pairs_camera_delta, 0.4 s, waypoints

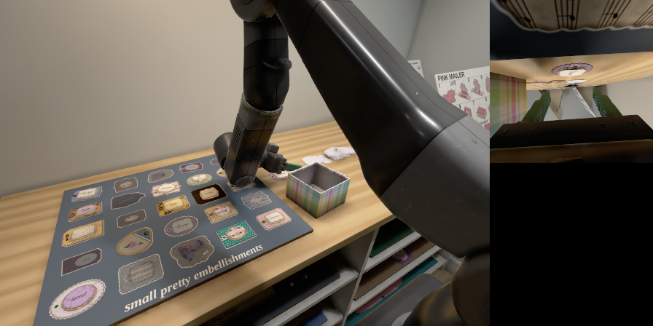R 134 -2 737, 76 13 64, -55 -40 73, 75. Base. Camera 403, -1 -87 -49

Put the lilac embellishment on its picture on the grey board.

position x=-7 y=+1 z=-5 rotation rx=-16.3 ry=-11.4 rz=+22.1 grip=-7 | base forward=+0 left=+0 turn_left=+0.0
